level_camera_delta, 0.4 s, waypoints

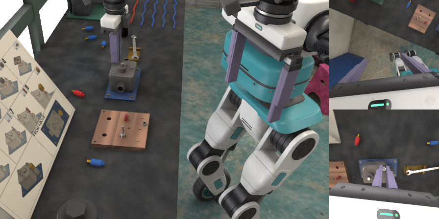R -128 641 1054, 0 100 0, 23 0 97, 12. L 197 422 578, 0 100 0, -44 0 90, 128. Base. Camera 727, 4 63 78, 100 -6 0

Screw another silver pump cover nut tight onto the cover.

R500500499499607500488 L500500500 B500500500
